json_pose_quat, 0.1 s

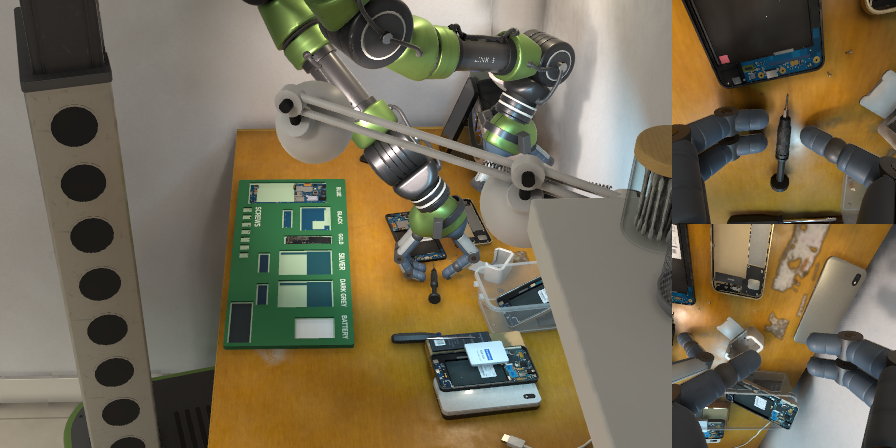R 555 -139 107, 14 -7 -99, 97 22 12, 36, tips 0 -27 130, 12 26 130, -12 26 131. L 406 -182 2, -2 -6 -100, 93 -36 0, 25, tips 0 22 129, 12 -20 131, -12 -21 131. Base. Camera -116 -1398 1054, 23 78 -58, 96 -28 0
{"right": {"position": [0.555, -0.139, 0.107], "rotation": [0.079, 0.624, 0.777, 0.017], "gripper": 0.036, "thumb": [0.000, -0.027, 0.130], "index": [0.012, 0.026, 0.130], "middle": [-0.012, 0.026, 0.131]}, "left": {"position": [0.406, -0.182, 0.002], "rotation": [0.019, 0.825, 0.565, -0.025], "gripper": 0.025, "thumb": [0.000, 0.022, 0.129], "index": [0.012, -0.020, 0.131], "middle": [-0.012, -0.021, 0.131]}, "base": [0.000, 0.000, 0.000]}

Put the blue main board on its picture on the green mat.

{"right": {"position": [0.555, -0.138, 0.107], "gripper": 0.037, "thumb": [0.000, -0.027, 0.129]}, "left": {"gripper": 0.026, "thumb": [0.000, 0.023, 0.129], "index": [0.012, -0.022, 0.131]}}
